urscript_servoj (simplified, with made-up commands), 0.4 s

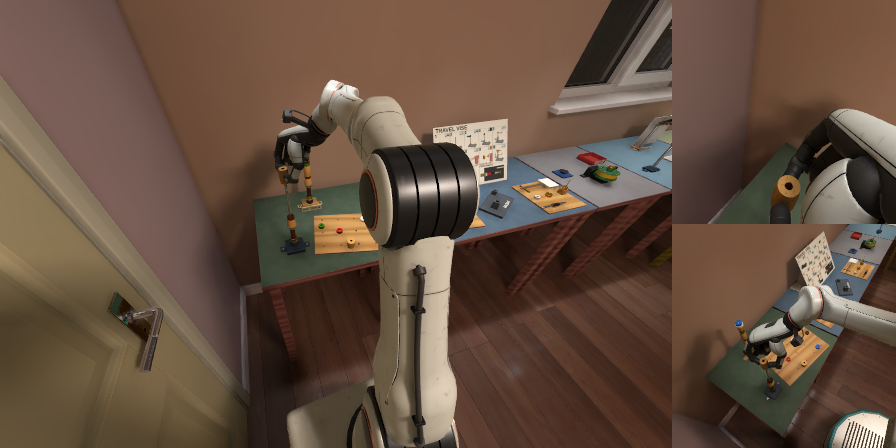R joints 9 17 83 20 64 -46, 712 52 311, -8 36 -93, 98 21 -1, 12, tips 24 43 154, 25 88 157, 9 64 89, -14 61 80, -31 59 72. Torso joints 425. Camera 20 128 738, 70 -25 -67, -34 -94 0
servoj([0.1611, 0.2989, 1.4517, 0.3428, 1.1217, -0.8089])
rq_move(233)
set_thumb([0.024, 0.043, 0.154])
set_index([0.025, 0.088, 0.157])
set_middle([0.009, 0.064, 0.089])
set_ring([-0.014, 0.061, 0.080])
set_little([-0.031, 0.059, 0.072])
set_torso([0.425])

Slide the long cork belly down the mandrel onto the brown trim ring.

servoj([0.1636, 0.3000, 1.4738, 0.3603, 1.1012, -0.8220])
rq_move(255)
set_thumb([0.025, 0.048, 0.153])
set_index([0.026, 0.081, 0.154])
set_middle([0.009, 0.064, 0.090])
set_ring([-0.015, 0.060, 0.080])
